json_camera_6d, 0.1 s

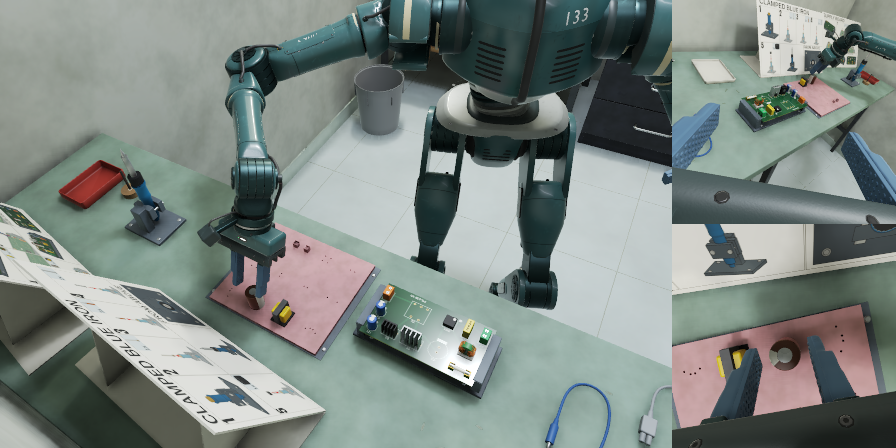R -154 107 876, -13 86 50, -85 -35 40, 42. L 498 -22 671, -93 34 12, -21 -78 59, 110. Base. Camera 1562, -8 -67 -74
{"right": {"position": [-0.154, 0.107, 0.876], "rotation": [-0.516, 0.374, -0.770, -0.847, -0.355, 0.396], "gripper": 0.042}, "left": {"position": [0.498, -0.022, 0.671], "rotation": [-0.292, -0.527, -0.798, -0.212, -0.778, 0.591], "gripper": 0.110}, "base": [0.000, 0.000, 0.000]}

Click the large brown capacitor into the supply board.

{"right": {"position": [-0.153, 0.111, 0.881], "rotation": [-0.516, 0.374, -0.770, -0.847, -0.354, 0.396], "gripper": 0.042}, "left": {"position": [0.498, -0.022, 0.671], "rotation": [-0.292, -0.527, -0.798, -0.212, -0.778, 0.591], "gripper": 0.110}, "base": [0.000, 0.000, 0.000]}
